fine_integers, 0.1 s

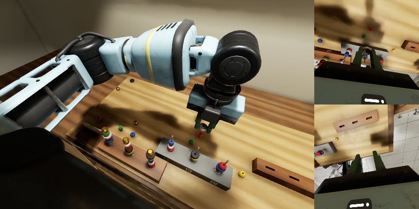R 373 -295 980, 0 1 -100, -2 -100 -1, 36. L 450 13 943, 1 0 -100, 0 -100 0, 23. Base. Camera 200 35 1266, 61 30 -74, 45 -90 0
37308,-29493,98031,-31329,263,46,3645,45034,1322,94262,-31404,22,-112,2285,0,0,0

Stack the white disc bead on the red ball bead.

37008,-33919,97158,-31384,279,59,3645,42340,-2477,95741,-31420,30,-74,1697,20,-4,5
